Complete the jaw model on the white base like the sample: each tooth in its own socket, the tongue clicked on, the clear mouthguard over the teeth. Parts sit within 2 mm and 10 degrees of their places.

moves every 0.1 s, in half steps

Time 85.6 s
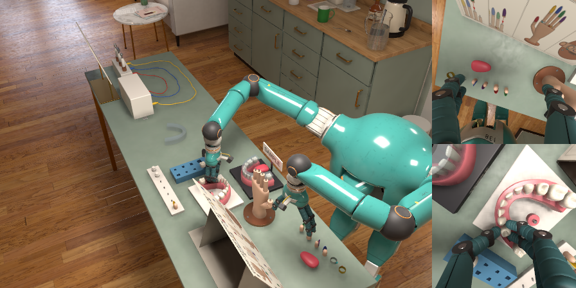C539 R484787551500600500464500407009t500486646i512511647m488513647e526717611 L550761471501600500429500571126t500575645i512426647m488426647e608715425

Rt500496500i500504500m500504500
Ri500504500m500504500
Ri500504500m500502500
Rm500500499
Rm500499500
hold
R500492500
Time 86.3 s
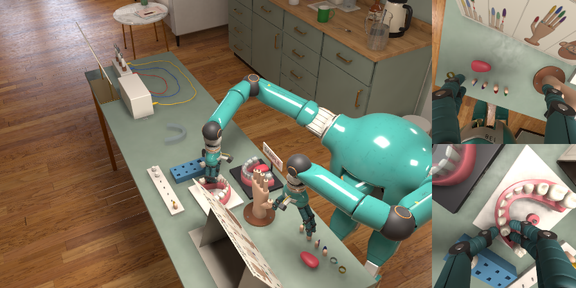C539 R484787551500600500464500407018t500482646i512517647m488517646e526717611 L550761471501600500429500571126t500575645i512426647m488426647e608715425

R501474502
R496462508500514500500t500495500i500505500m500505500
R490466520500548500500
R484474530500578500500
R480484536500596500500
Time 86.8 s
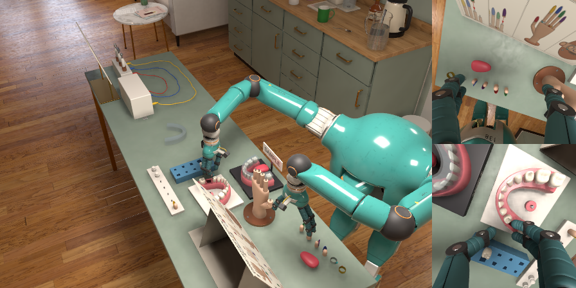C539 R482780555500600499436500423026t500478646i512521647m488521647e527720614 L550761471501600500429500571126t500575645i512426647m488426647e608715425

R479492540500602500500e509510514
R479496540500604500500e511506515
R479498540500604500500
R479500540500604500500
R479502540502602499500
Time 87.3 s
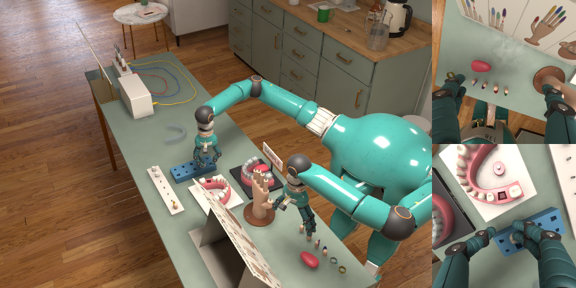C539 R477778565500600499400500498027t500477646i512522647m488522647e530723618 L550761471501600500429500571126t500575645i512426647m488426647e608715425

R479504540502602499500
R481508538500596500500
R482512535501586502500e507502508
R484516530501574502500e506498506
R488520523500560500500
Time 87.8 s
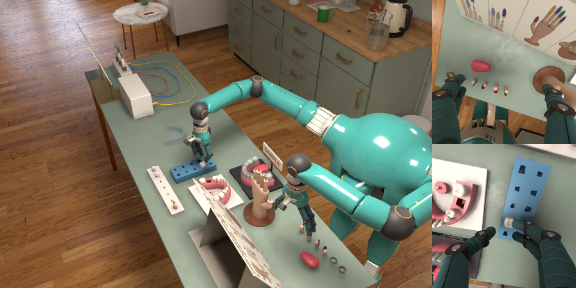C539 R472781576500600500439500580027t500477646i512522647m488522647e531724620 L550761471501600500429500571126t500575645i512426647m488426647e608715425

R492524515500544500500
R494524508500522500500
R499520504
hold
hold
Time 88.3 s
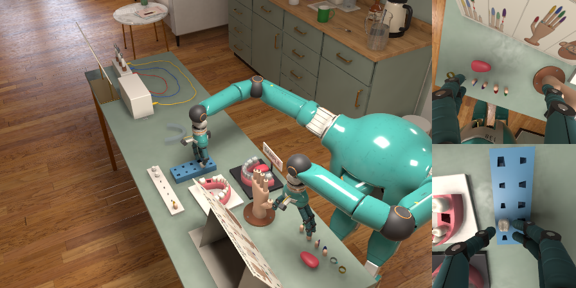C539 R471786578500600500457500590027t500477646i512522647m488522647e531725621 L550761471501600500429500571126t500575645i512426647m488426647e608715425

hold
hold
hold
R499514498
R499528496500502500500t500505500i500495500m500496500
R499528496t500506500i500494500m500495500
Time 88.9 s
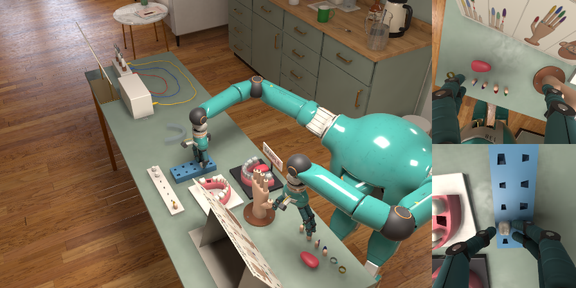C539 R471789578500600500457500590026t500478646i512521647m488521647e531725620 L550761471501600500429500571126t500575645i512426647m488426647e608715425

R499520498t500506500i500494500m500495500
R500510500t500506500i500494500m500495500
Ri500494500m500499500
Rt500503499i500497499m500498499
Rt500506497i500496497m500496498
hold
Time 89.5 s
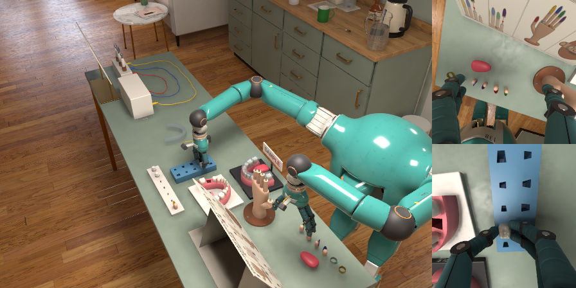C539 R471791578500600500457500590015t500484646i512515647m488517646e531725620 L550761471501600500429500571126t500575645i512426647m488426647e608715425

Rt500505498i500497498m500497499
hold
Ri500496499
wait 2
R500482500m500496499
R499462498
R501438491500502500500
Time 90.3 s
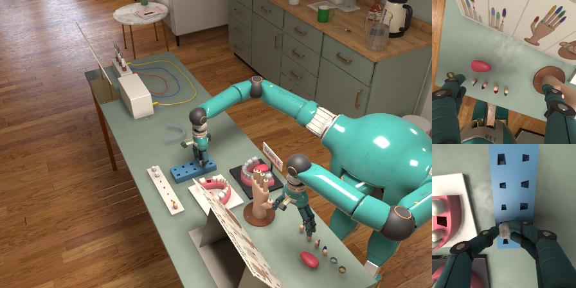C539 R471787578500600500457500590015t500484646i512516647m488517647e531725620 L550761471501600500429500571126t500575645i512426647m488426647e608715425

R506426479500506500500
R517438446500514500500
R524464417502522499500
R525484412502524499500
R523496421500522500500
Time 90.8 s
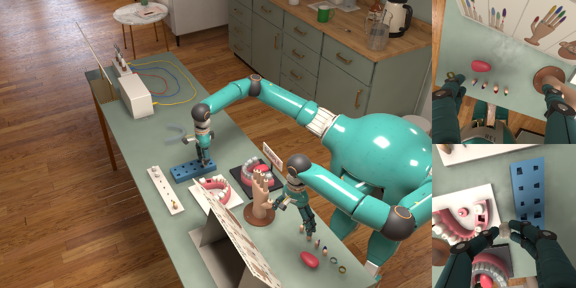C539 R475775562500600500471500596015t500484646i512516647m488517646e527719614 L550761471501600500429500571126t500575645i512426647m488426647e608715425

R519504435498518501500
R514508451500514500500
R509510470500508500500
R505510484499504498500
R502506493498502501500
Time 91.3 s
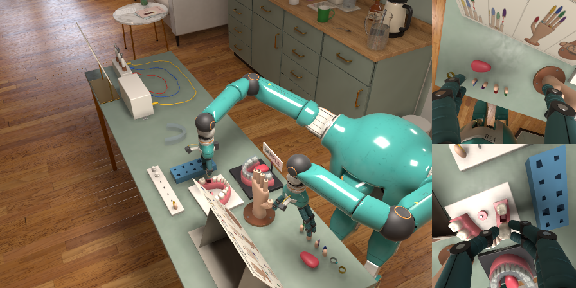C539 R478777550500600500481500598015t500484646i512516647m488517646e525714608 L550761471501600500429500571126t500575645i512426647m488426647e608715425

hold
hold
hold
hold
R498502501
R497506499
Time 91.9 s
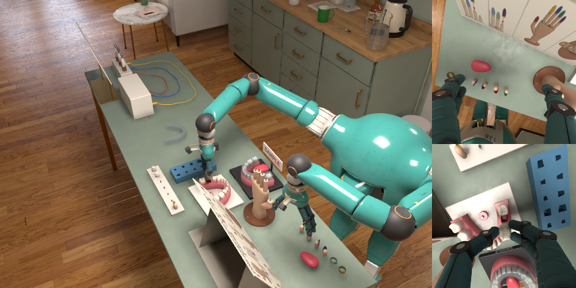C539 R478777550500600500482500598015t500484646i512516647m488517646e525714608 L550761471501600500429500571126t500575645i512426647m488426647e608715425

R497510499
R497512499500502500500
R498512501
R500510500
R500510500
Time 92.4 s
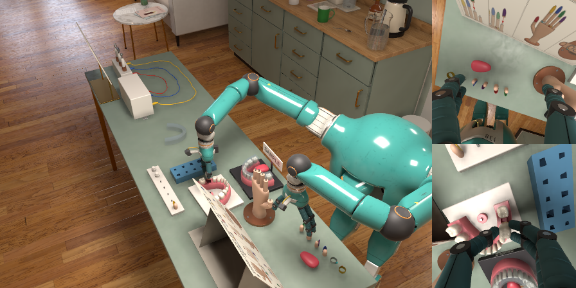C539 R478780550500600500483500599015t500484646i512516647m488517646e524714607 L550761471501600500429500571126t500575645i512426647m488426647e608715425

R500510500
R500512500
R500512500
R500510500
R500510500
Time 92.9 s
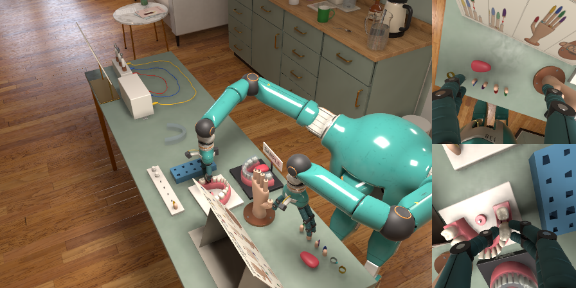C539 R478783550500600500483500598015t500484646i512516647m488517646e524714607 L550761471501600500429500571126t500575645i512426647m488426647e608715425

R500510500
R499512498
R499512498
R500510500
R501510502
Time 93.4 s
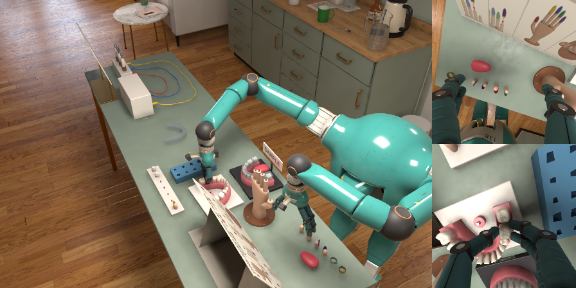C539 R478786550500600500483500598015t500484646i512516647m488517646e524713606 L550761471501600500429500571126t500575645i512426647m488426647e608715425

R501510502
R500508500
hold
hold
hold
Rt500502499i500498499m500498499 L512514490500502500500t500492500i500508500m500509500
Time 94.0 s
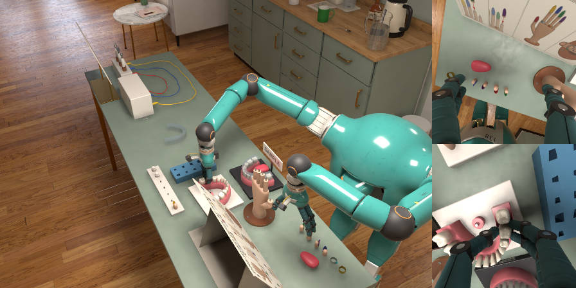C539 R478787550500600500483500598015t500484646i512516647m488517646e524713606 L550761471501600500429500571126t500575645i512426647m488426647e608715425

Rt500501500i500499500m500499500 L524530478501504502500t500488500i500512500m500512500
Rt500499500i500502500m500502500 L540548460501506502500t500489500i500511500m500511500
R502496499t500497500i500503500m500503500 L551562450500508500500t500491500i500511500m500511500
R500484500t500496500i500504500m500504500 L550574453500508500500t500493500i500511500m500511500
R501470502 L542574461500506500500t500494500i500511500m500511500
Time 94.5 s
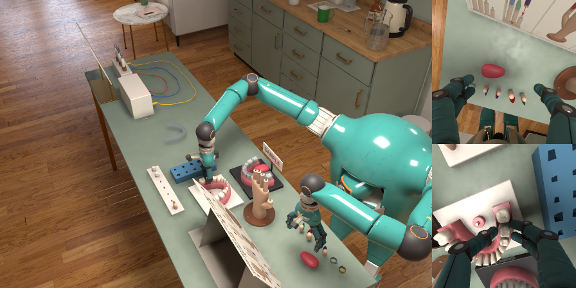C539 R478787550500600500483500598020t500482646i512518647m488519647e524713607 L560773462500600500433500574102t500561646i512441647m488442647e618723413

R502456506t500497500m500501500 L529566474t500494500i500510500m500509500
R505448509 L517556486499502498500t500494500i500504500m500504500
R506450513m500499500 L506542494t500493500i500503500m500503500
R505462515 L501526497t500501500i500503500m500503500
R504474513 L500512500t500488500i500513499m500513499
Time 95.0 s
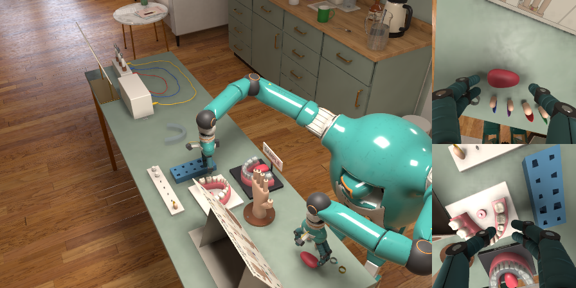C539 R479775552499600499483501599025t500478646i512520647m488521647e526716611 L565788457500600500435500576083t500551646i512452647m488452647e623731409

R505484509 Lt500497500i500501500m500501500
Lt500491499i500505500m500505500
R500498500 Lt500502499i500494500m500494500
Lm500496500
hold
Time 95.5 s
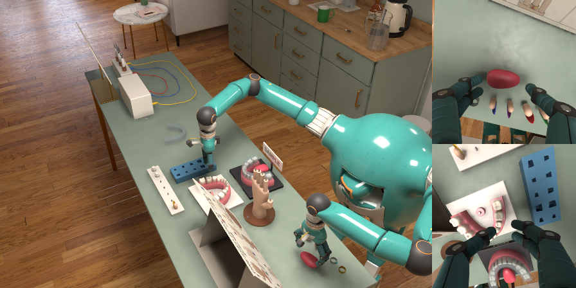C539 R479772554500600500483500598025t500478646i512520647m488520647e526717611 L565789457500600500435500576073t500546645i512456647m488456647e622731409

hold
hold
L502512499
L504524501500502500500
L503532501
L500530500
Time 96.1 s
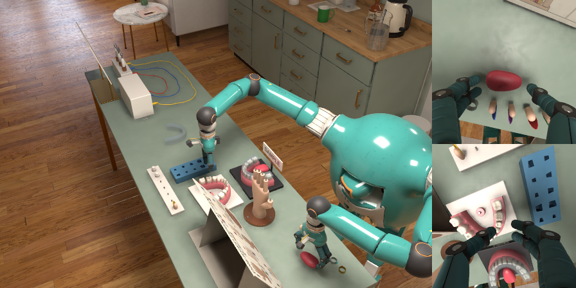C539 R479772554500600500483500598025t500478646i512520647m488520647e526717611 L566793457500600500435500576077t500548645i512453647m488453647e623733409

L500524500
L500516500
hold
hold
Lt500495500i500504500m500504500
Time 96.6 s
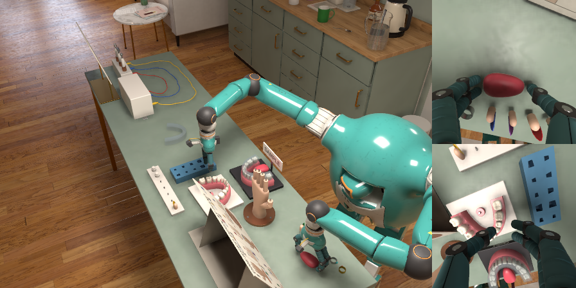C539 R479772554500600500483500598025t500478646i512520647m488520647e526717611 L566797457500600500435500576077t500548645i512453647m488454647e623736409

Lt500494500i500505500m500505500
Li500505500
Lt500495500i500505500m500505500
Lt500500501i500505500m500505500
Lt500501500i500500501m500505500
Lt500493500i500504500
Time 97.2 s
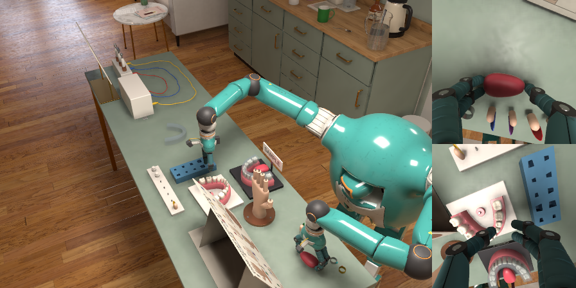C539 R479772554500600500483500598025t500478646i512520647m488520647e526717611 L566797457500600500435500576068t500544646i512458647m488460647e623735409

Lt500480497i500512499m500511499
Lt500469493i500522496m500519496
Lt500469492i500524496m500522496
Lt500468491i500526495m500525495
hold
Li500526495
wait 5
L500482500
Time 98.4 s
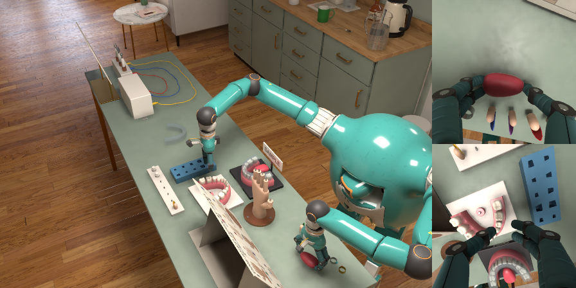C539 R479772554500600500483500598025t500478646i512520647m488520647e526717611 L566797457500600500435500576063t500540645i512459647m488461647e623736409

L502460499
L501432497
L503416489500506500500
L508414460500520500500
L516424426500534500500
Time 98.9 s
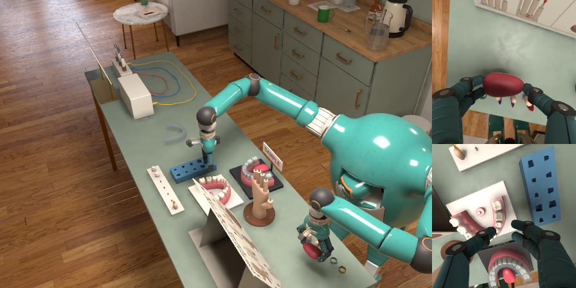C539 R479772554500600500483500598025t500478646i512520647m488520647e526717611 L567779453500600500441500580063t500540645i512459647m488461647e625726408

L522438405500542500500
L522446397500546500500
L523452396499548498500e558476477
Re501492497 L523452396497550499500
L523452396498548501500
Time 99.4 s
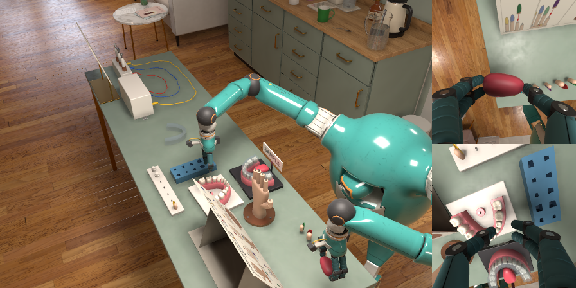C539 R479772554499600499483500598025t500478646i512520647m488520647e526716611 L573764426500600500479500598063t500540645i512459647m488461647e641720401

L523452394498548501500
R500500500 L523456396499548498500e536472495
L522454397497550499500e529466499
L524452398498548501500e527472500
L523456402498546501500e518470503
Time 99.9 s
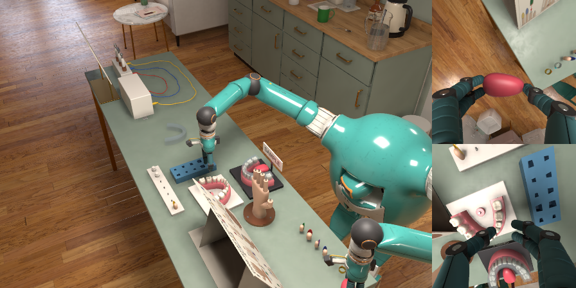C539 R479772554499600500483500599025t500478646i512520647m488520647e526716611 L579751398500600500523500597063t500540645i512459647m488461647e651713399

Re499498498 L520462412497542499500e508472506
L517464421497538499500e498478507
L514474439499530498500e496482508
L510474453498522501500e496478508
L508484466498516501500e497486505
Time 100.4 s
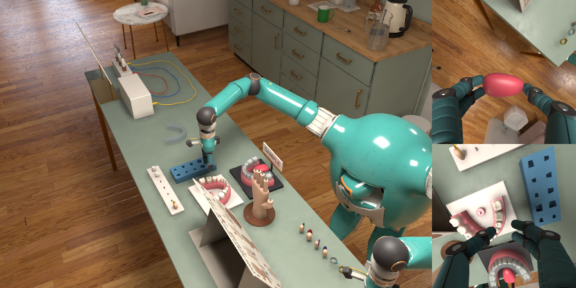C539 R479772554499600500483500599025t500478646i512520647m488520647e526716611 L584743379500600500552500586063t500540645i512459647m488461647e651707401

L504492480500510500500
L501496489
L499500496497502499500
hold
L501500502
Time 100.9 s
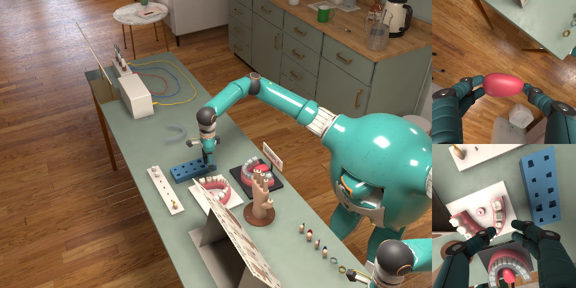C539 R479772554500600500483500599025t500478646i512520647m488520647e526716611 L584742376500600499556500583063t500540645i512459647m488461647e650706402

hold
hold
B500499500
B499497499
B499495498
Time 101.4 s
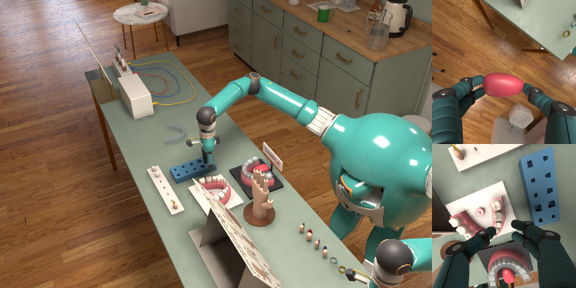C539 R479772555499600500483500599025t500478646i512520647m488520647e526716612 L584742377500600499556500583063t500540645i512459647m488461647e650706402

B498492497
B497490496
B497488495
B497486495
B496484494
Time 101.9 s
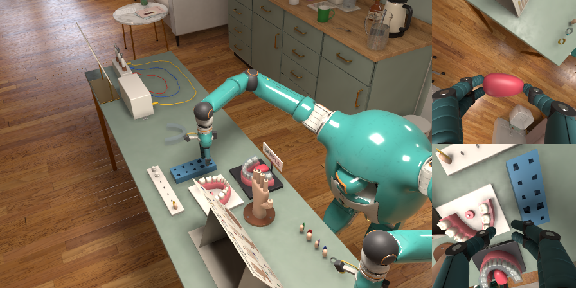C539 R476772563499600500485500599025t500478646i512520647m488520647e524716619 L578742383500600499557500582063t500540645i512459647m488461647e645706407

B495482493
B495480492
B494478492
B494477491
B493475490
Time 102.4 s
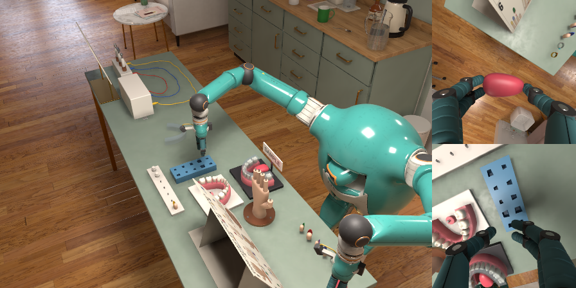C539 R471772578499600500488500599025t500478646i512520647m488520647e521716632 L568742396500600499560500580063t500540645i512459647m488461647e636706417

B493473490
B492471489
B492470488
B492468488
B491467488
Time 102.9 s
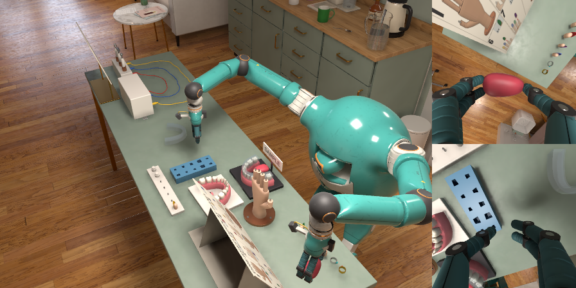C539 R465772600499600500492500600025t500478646i512520647m488520647e518716651 L554742414500600499563500577063t500540645i512459647m488461647e623706431

B491466487
B491465486
B490463486
B490462486
B490462485
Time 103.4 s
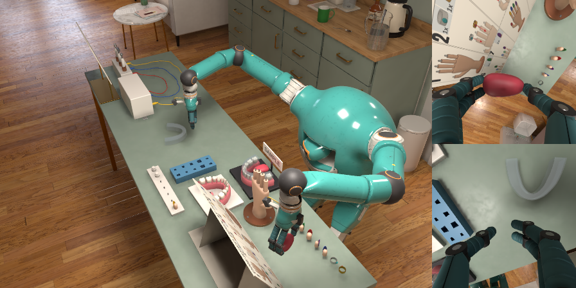C539 R459772627499600500497500600025t500478646i512520647m488520647e514716675 L538742436500600499567500574063t500540645i512459647m488461647e608706450

B489461485
B489461485
B489460485
B489459484
B490459484
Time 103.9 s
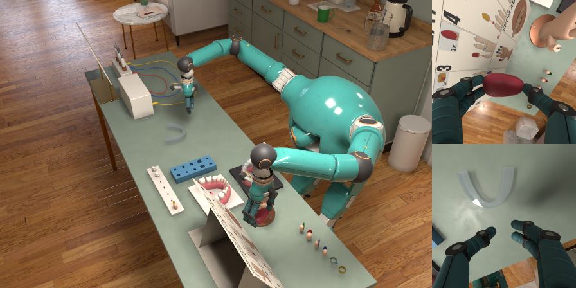C539 R454772657499600500503500600025t500478646i512520647m488520647e512716701 L522742462500600499572500570063t500540645i512459647m488461647e593706471

B489459484
B489460485
B489460485
B489460484
B489460484
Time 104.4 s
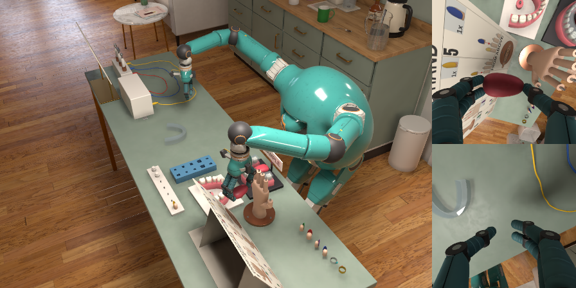C539 R451772688499600500509500600025t500478646i512520647m488520647e511716729 L507742489500600499576500566063t500540645i512459647m488461647e579706494

B490460485
B490460485
B490461485
B490462486
B490464486
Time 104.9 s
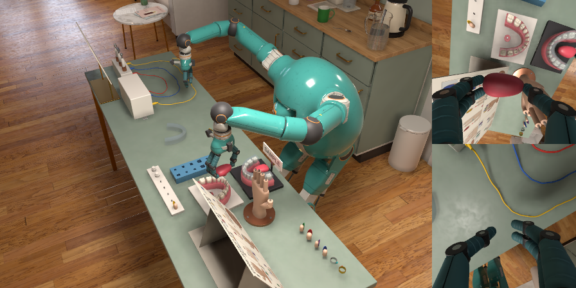C539 R449772717499600500514500599025t500478646i512520647m488520647e512716755 L494742516500600499579500561063t500540645i512459647m488461647e566706517

B490465486
B491466487
B491467488
B492468488
B492469488
